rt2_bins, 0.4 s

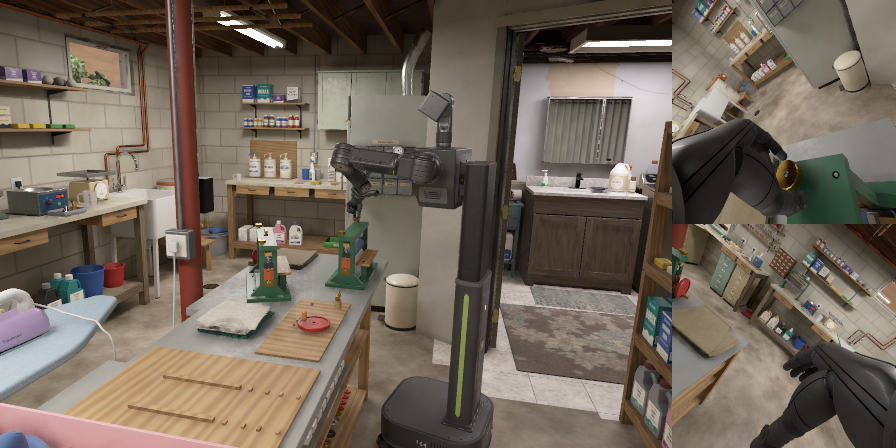R 543 -439 386, 14 13 -98, 93 32 17, 80, tips 13 -7 104, 17 86 105, 3 85 105, -11 86 102, -23 85 87. L 477 -89 241, 0 0 -100, -70 71 0, 26, tips 12 -12 104, 12 -66 105, 6 -36 62, -8 -33 55, -17 -33 50. Base. Camera -488 1894 667, 47 -86 -20, -88 -48 2

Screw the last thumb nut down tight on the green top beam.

0 128 129 128 128 128 128 0 128 128 128 128 128 128 128 128 128 128 128 128 128 128 128 126 130 128 128 128 128 127 128 136 128 128 120 128 128 128 128 128 128 128 128 128 128 128 128 128
